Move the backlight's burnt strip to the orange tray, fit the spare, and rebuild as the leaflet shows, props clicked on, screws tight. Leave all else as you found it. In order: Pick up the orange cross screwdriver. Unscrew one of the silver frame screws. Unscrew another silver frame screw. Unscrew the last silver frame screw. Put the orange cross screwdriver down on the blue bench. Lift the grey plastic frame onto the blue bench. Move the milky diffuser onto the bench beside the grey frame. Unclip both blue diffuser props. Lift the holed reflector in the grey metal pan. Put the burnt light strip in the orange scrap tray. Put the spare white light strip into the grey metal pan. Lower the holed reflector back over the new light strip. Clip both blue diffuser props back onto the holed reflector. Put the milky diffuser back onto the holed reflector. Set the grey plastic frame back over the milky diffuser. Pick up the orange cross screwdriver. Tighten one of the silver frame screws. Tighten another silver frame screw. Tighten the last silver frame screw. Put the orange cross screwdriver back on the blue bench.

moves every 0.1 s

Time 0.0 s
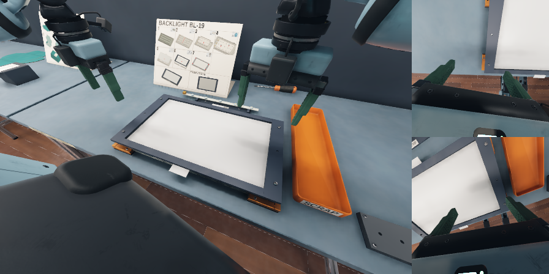C547 R536549313500600499583500445110e579507250 L431553341500600500583500444110e373516294 E533547

hold
R500501500
Re501499500 L500501500e499499500
Re501497500 Le499498501
Re501495500 Le498496501
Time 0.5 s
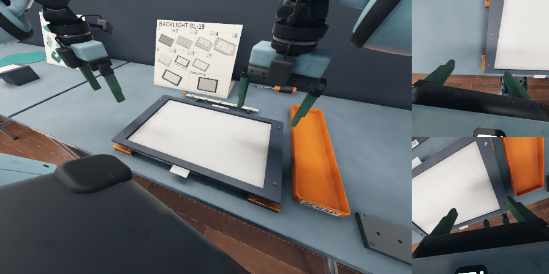C547 R537550313500600499583500445110e579507251 L431554342500600500583500445110e373517294 E533547

Re502494500 Le498495501
R500501500e502492500 Le498494501
Re502491500 Le498493501
Re501489500 L500501501e498491501
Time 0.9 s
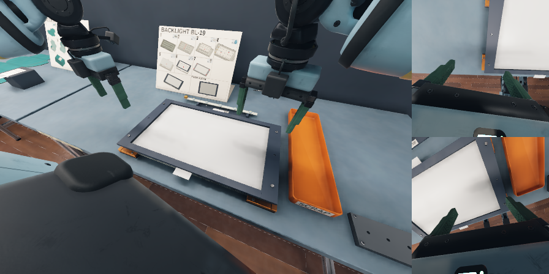C547 R538557314500600499583500445110e581511252 L432561343500600500583500445110e373521296 E533547

Re501489500 Le498490501
Re501489500 Le498489501
Re501488499 Le498488501
Re500488499 Le498488501
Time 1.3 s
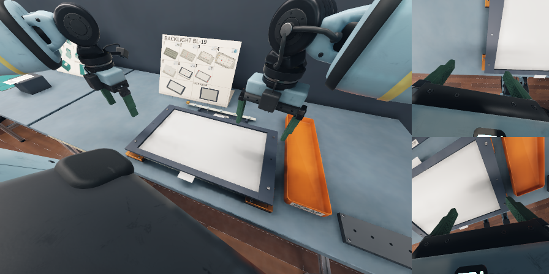C547 R539566316500600499583500445110e583514254 L433570345499600500583500444110e373525298 E533547

Re499489499 L501500500e499488501
R500500501e499490499 Le499489501
Re498490499 L500500500e499491501
Re498490499 Le499493500
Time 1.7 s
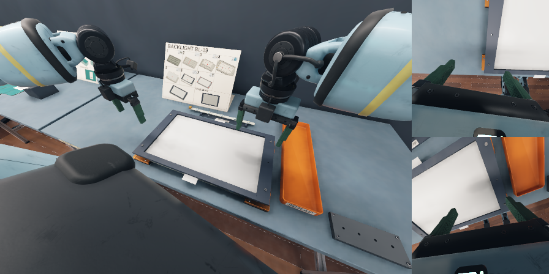C547 R541576320500600499583500445110e584520257 L436580348499600500583500444110e375531302 E533547

R500500499e499494499 L500500500e499495500
R500498500e499495500
Re499496499
hold
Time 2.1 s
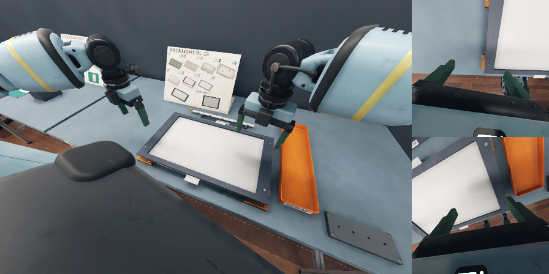C547 R542580321500600499583500445110e585522258 L437584350499600500583500444110e375533304 E533547

L500499500
hold
hold
hold
E496500
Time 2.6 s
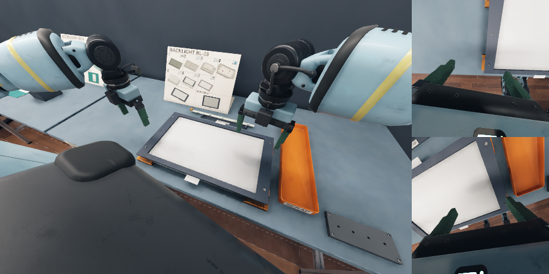C547 R542580321500600499583500445110e585522258 L437584350499600500583500444110e375533303 E533547

E477499
E445497
E411495
E387493
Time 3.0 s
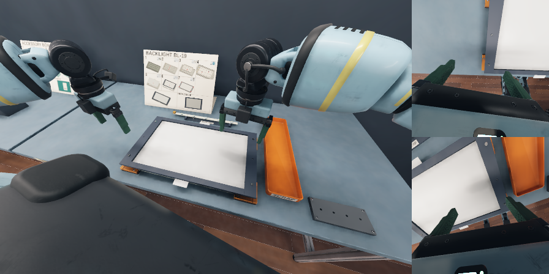C547 R524580327500600499592500461110e578522273 L415584336500600500592500461110e364533279 E522547

E378493
E387493
E414495
E450497
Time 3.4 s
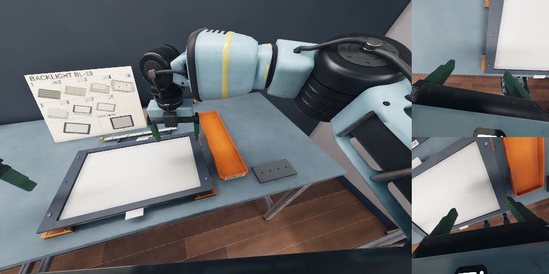C545 R476581326501600500600500509110e549522303 L376585282500600499600500509110e357534208 E494545

hold
hold
hold
hold
hold
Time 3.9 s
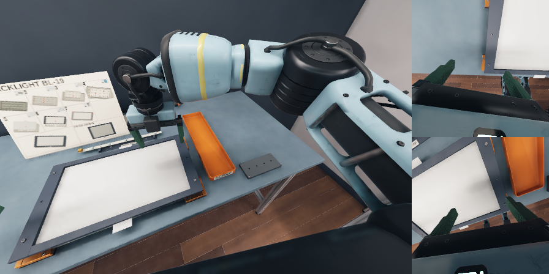C545 R469581324501600500599500517110e543522307 L372585272500600499599500516110e360534196 E490545

hold
B501500501
B503499508
B508497520
B514494533
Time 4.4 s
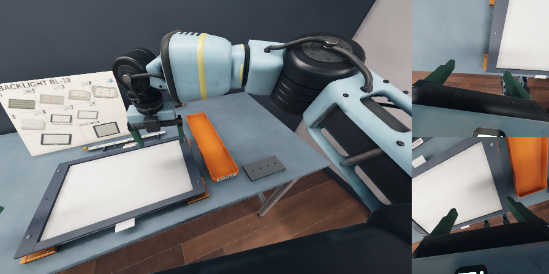C545 R469581324501600500599500517110e543523307 L372585272500600500599500517110e360534197 E490545

B519492544
B523491554
B526491562
B529490568
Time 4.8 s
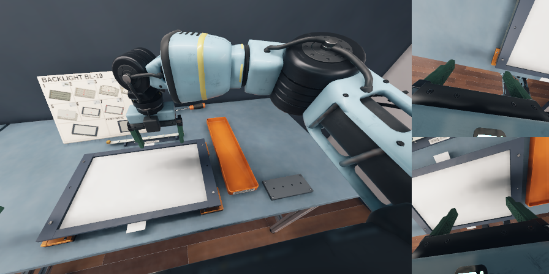C545 R469581324501600500599500517110e545522304 L372585272500600500599500517110e359534199 E490545

B531489573
B532489576
B533489577
B532489575
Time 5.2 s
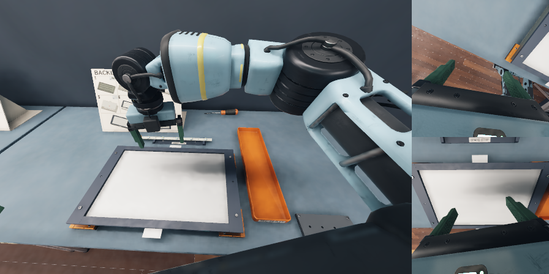C545 R469581324501600500599499517110e546522304 L372585272500600500599500516110e359534199 E490545

B530489571
B527490566
B524491558
B521492549
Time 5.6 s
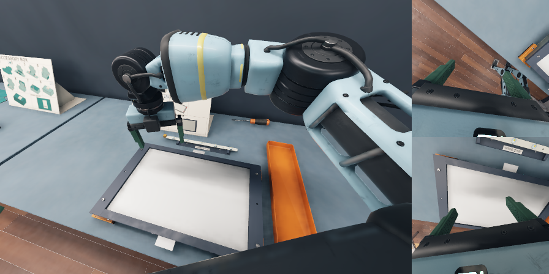C545 R469581324501600499599499517110e543522307 L372585272500600500599500516110e360534196 E490545

B516494538
B511496526
B505498514
hold
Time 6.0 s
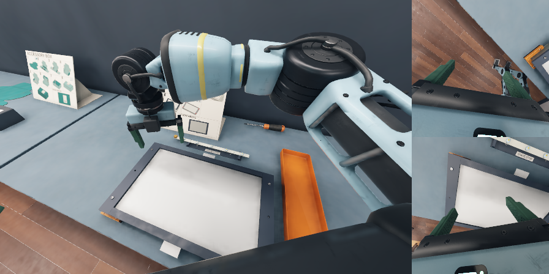C545 R469581324501600499599499517110e543522307 L372585272500600499599500516110e360534196 E490545

hold
hold
hold
hold
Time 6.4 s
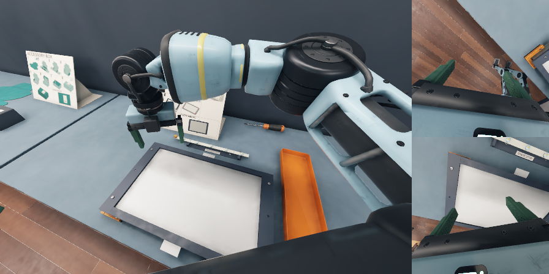C545 R469581324501600500599500517110e543522307 L372585272500600499599500516110e360534196 E490545

hold
hold
R511502506501506501460
R524504513501512501460
R537506521501519502460
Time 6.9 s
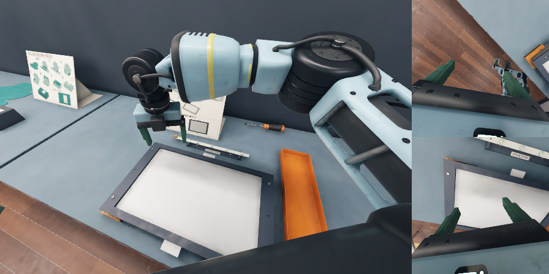C545 R474582326500600501600500508089e549522308 L372585272500600499599500516110e360534197 E490545

R546507526502524502460
R551508529503526502469
R552509529503527502500e547499501
R553509530502527502500e545500499
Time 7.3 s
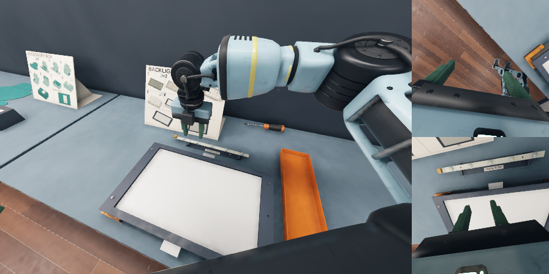C545 R495586338498600505595504470044e568523310 L372585272500600500599500516110e360534196 E490545

R554508530502527502500e542502496
R554509529502527502500e541503495
R553508529503527503500e538503493
R553509530503527503500
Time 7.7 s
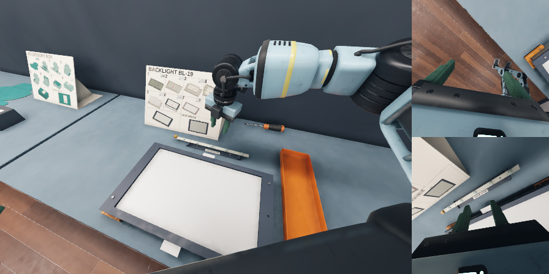C545 R518589351497599510575509434044e586524308 L372585272500600500599500516110e360534196 E490545

R554509530502527502500
R554509529502528502500
R554509529503528502500
R554508529503527502500e521505492
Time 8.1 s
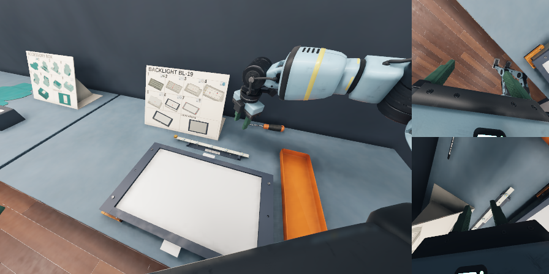C545 R542594364499599514541514410044e599528304 L372585272500600499599500516110e360534197 E490545

R554508530503527502500e515503494
R554508530503527502500e513507495
R553508529503527502500e510509497
R551508528503526502500
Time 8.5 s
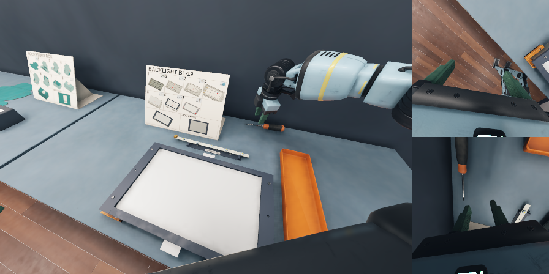C545 R563597375502598518506518402044e605530302 L372585272500600500599500516110e360534196 E490545

R547508525502524502500
R537506519502518501500
R525504513502512501500
R512502507501506500500
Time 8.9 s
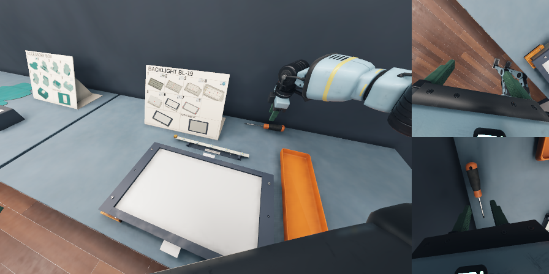C545 R581599384505598520475520405044e606534302 L372584272500600499599500516110e360534196 E490545

hold
hold
hold
hold
hold
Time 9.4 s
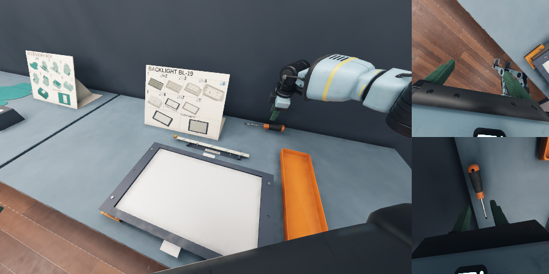C545 R583600385506598520472521406044e605534302 L372584272500600499599500516110e360534196 E490545

R500500500 L502501502501500498500
L504503504501499496500
L506504505502498495500e499508503
L509505507503498494500e499510502
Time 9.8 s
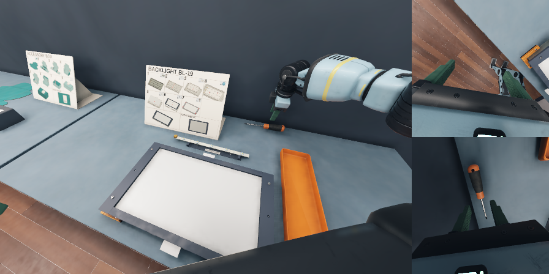C545 R583600385506598520472521406044e605534302 L374586273505600501598495518110e359536197 E490545

L512505510503498492500e498513504
L515506513503498490500e498514506
L517505516504498489500e498515508
L521507517504499487500e498519509
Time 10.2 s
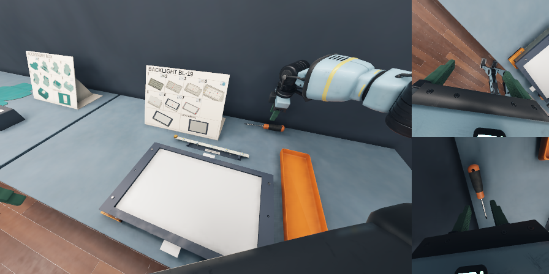C545 R583600385506598520472521406044e605534303 L380588279519598506596481520110e359542199 E490545

L524503521505499487500e498518512
L527501523505499486500e499516515
L530499525504499486500e499514518
L532498526504500486500e500513521
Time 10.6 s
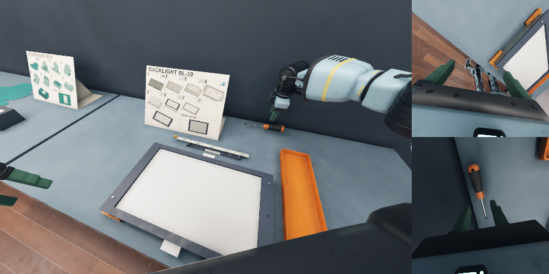C545 R583600385506598520472521406044e605534303 L392589288538592513589460520110e358549206 E490545

L535493528504501486500e501511524
L536490528503501486500e502509526
L538488528502502487500e503506529
L538486528502502488500e504503530
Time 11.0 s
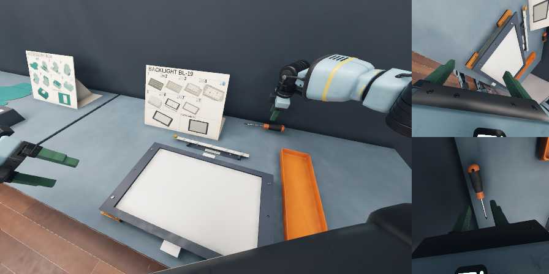C545 R583600385506598520472521406044e605534303 L408586301556581516580442516110e359553218 E490545

L539484527502502489500e505499531
L538483524501503491500e506496530
L537481522501503492500e507491530
L536480521500502493500e508488529
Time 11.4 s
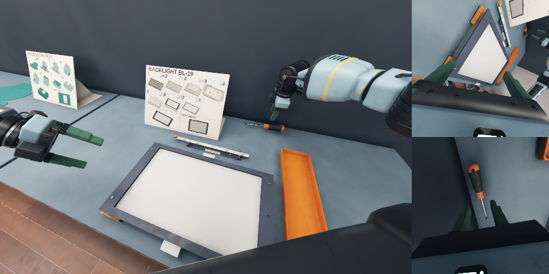C545 R583600385506598520472521406044e605534303 L424578312568572515571431512110e362552232 E490545

L533481519500502495500e509485528
L531481516500502497500e509483525
L528483515500501498500e509482522
L525484513500500498500e509482519
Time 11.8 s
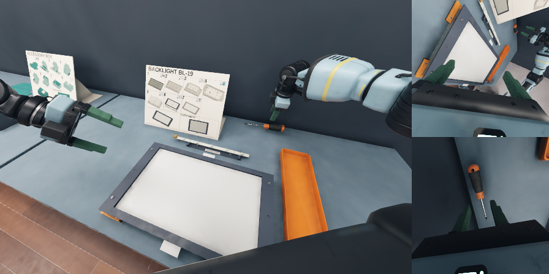C545 R583600385506598520472521406044e605534302 L437571318572568513568427511110e366544243 E490545

L521484511500500499500e509481516
L518486510e509481514
L516488509e508482511
L513491507e507485509
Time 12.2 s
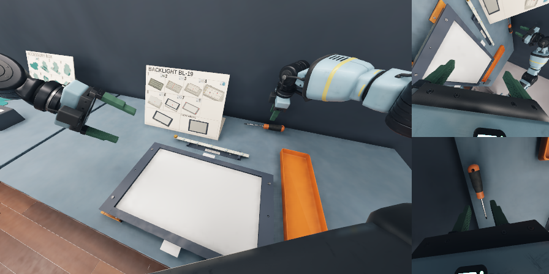C545 R583600385506598520472521406044e605534303 L446564324573568512567426511110e370536250 E490545

L510492505499499501500e506488507
L507494504e505491506
L505496503e503491502
L503499502e502496502
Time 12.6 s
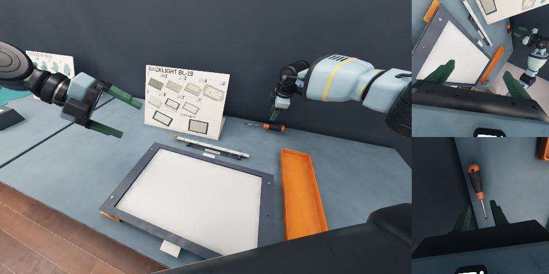C545 R583600385506598520472521406044e605534302 L450562326572568512567427512110e372532252 E490545

hold
hold
hold
hold
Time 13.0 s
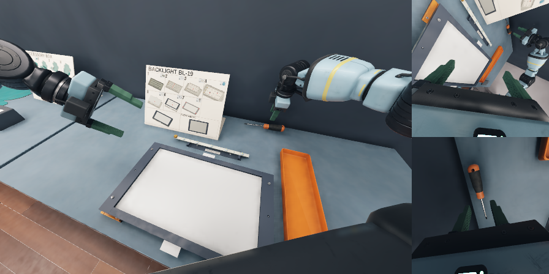C545 R583600385506598520472521406044e605534302 L450561326572568513567427512110e373531253 E490545

R501511503
R502522505
R503532507500501500500
R503536509
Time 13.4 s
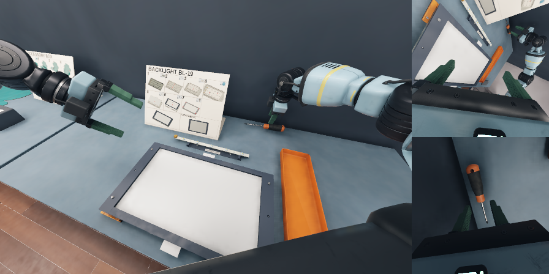C545 R584608387506598520471521406044e603539304 L450561326572568513567427512110e373531253 E490545

R502535508
R502528506
R501521505
R501515503
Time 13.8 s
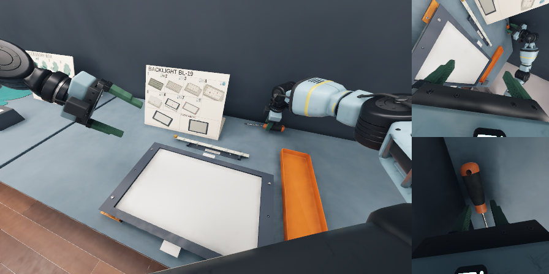C545 R585621390506598520471521407044e598546307 L450561326572568513567427512110e373531253 E490545

R500508502
hold
L500500500
hold
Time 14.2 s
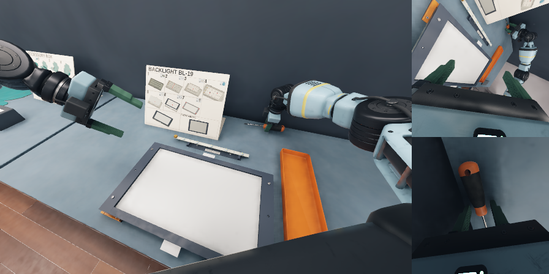C545 R585622390506598520471521407044e597548307 L450561326572568513567427512110e373531253 E490545

R500502500500500500460
R500503500500500500460
R501503501500500500466
hold
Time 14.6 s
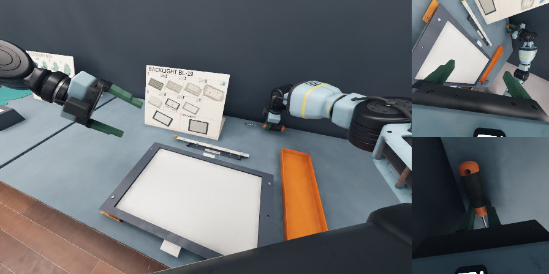C545 R585623391506598520471521406026e597548307 L450561326572568513567427512110e373531253 E490545

hold
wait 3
R501488500 L500500501500500500462
R500472499500501500500
R493454495499506500500
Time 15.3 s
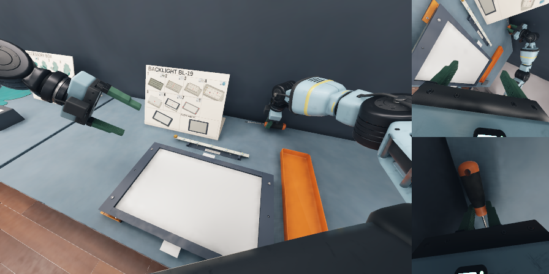C545 R585617390506598520471521407026e599545306 L450561326572568512567427512089e372531252 E490545

R483448488496513500500e498469499
R473458481493522499500e486471504
R464474476490529499500
R459487473488532499500
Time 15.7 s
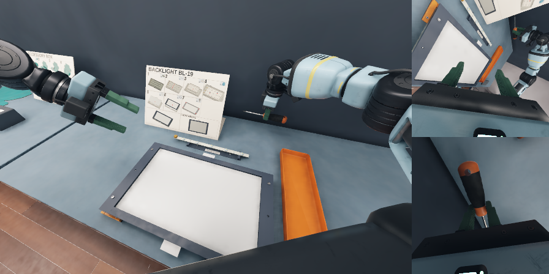C545 R574600383511599508444513418026e595534307 L450561326572568513567427512072e373531253 E490545

R458492472488533500500
R458494471489533500500
R458494472489533500500
R458494472489532500500
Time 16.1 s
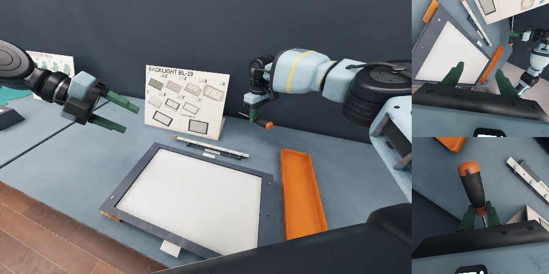C545 R556597371510599486411503454026e584532310 L450561326572568513567427512072e372531253 E490545

R457494472489532499500
R457494473489533499500
R456494474489533500500
R455493474490532503500e495498500
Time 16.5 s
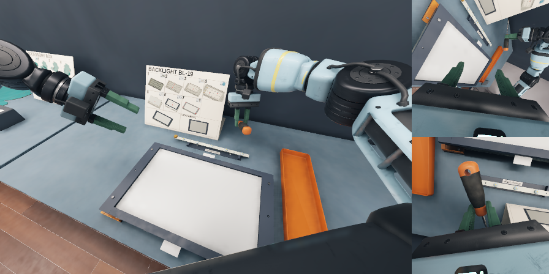C545 R537594359500595468400500501026e577533312 L450561326572568513567427512072e373531253 E490545

R454493474492533506500e506495499
R454492475493533507500e513495497
R454492475493533507500e514497498
R453492476493533507500e514495497
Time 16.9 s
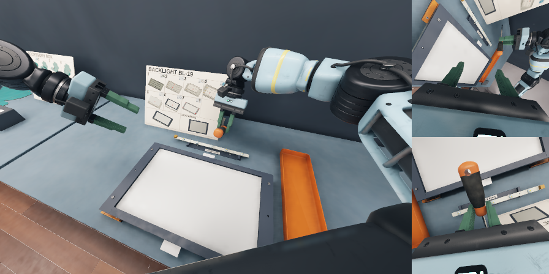C545 R516591349475590464413495548026e580531311 L450561326572568513567427512072e372532253 E490545

R453493477493534507500e515495496
R453492478493534508500e513493496
R454492478493533508500e509490496 L502500500
R456492479493531507500 L513503502
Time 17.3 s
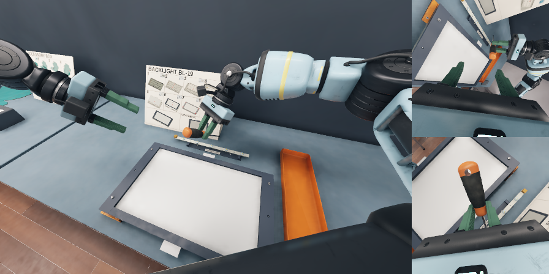C545 R499588340453583472443495582026e585527309 L450561326572568513567427512072e373531253 E490545

R460492482494529506500 L526507504501500501500
R469494486496523505500 L536515506
R479496490497516504500 L539521507
R489498495498509503500 L537526507e517505522
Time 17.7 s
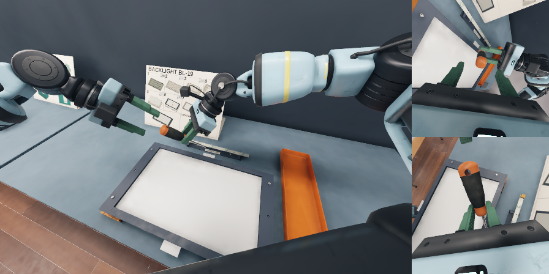C545 R483586332439578487478499598026e583521308 L462566328571569513568428512072e378532260 E490545

L532528507e516505519
L526525505e513506515
L519518504e510505511
L510511501
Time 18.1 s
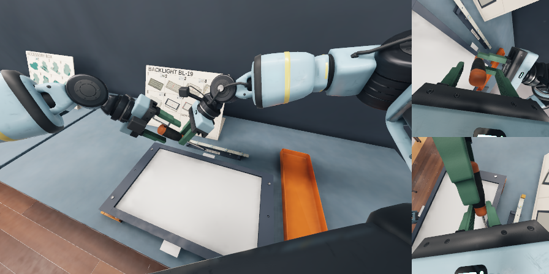C545 R481586332437576489483500599026e583521308 L476578330571569513568428512072e384535267 E490545

L503501501
hold
hold
B500500499
B497499492
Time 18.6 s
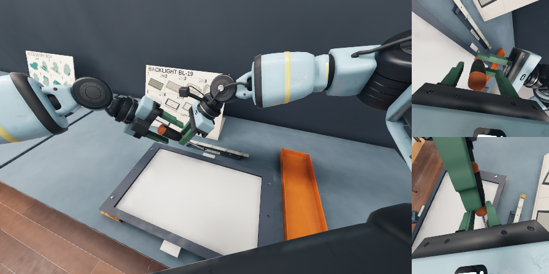C545 R481585332436576489483500599026e583521308 L477578331571569513568427511072e385535268 E490545

B493497479
B488495464
B484493451
B480491441
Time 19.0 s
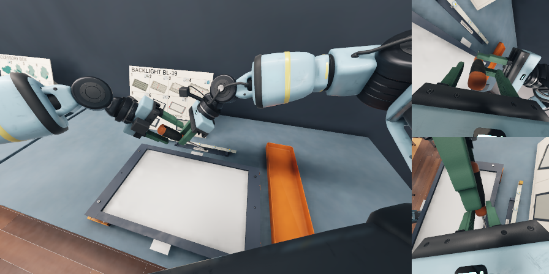C545 R481585332437576489483500599026e584521307 L477578331571569513568427511072e385535268 E490545

B478490434
L500500499 B476490429
B476490428
B477490431
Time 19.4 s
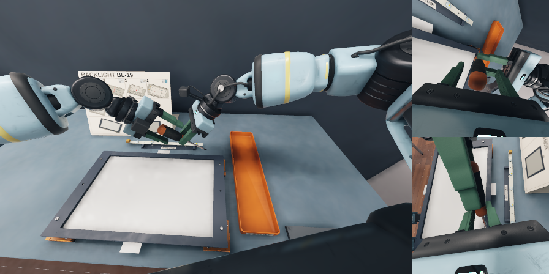C545 R481585332436576489483500599026e583521308 L477578331571569513568428511072e384535268 E490545

B479491437
B482492445
B486494456
B490496470
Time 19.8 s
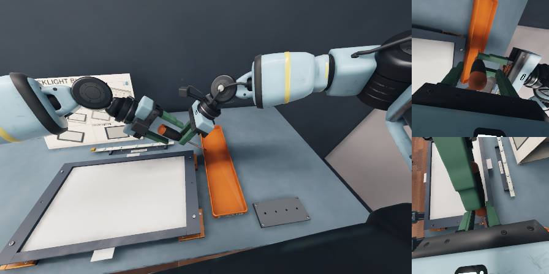C545 R481585332436576489483500599026e583521308 L477578331571569513568428511072e384535268 E490545

B495498485
hold
hold
hold
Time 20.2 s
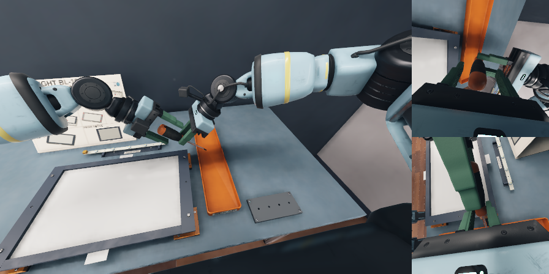C545 R481585332437576489483500599026e583521308 L477578331571569513568428511072e385535268 E490545

hold
hold
hold
hold
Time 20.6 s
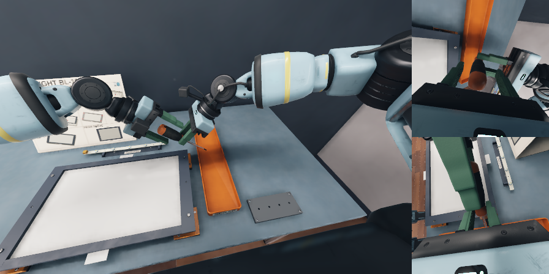C545 R481585332436576489483500599026e583521308 L477578331571569513568427511072e384535268 E490545

L503504501500500500472
L505508502
L506510503499500500500
L505509503
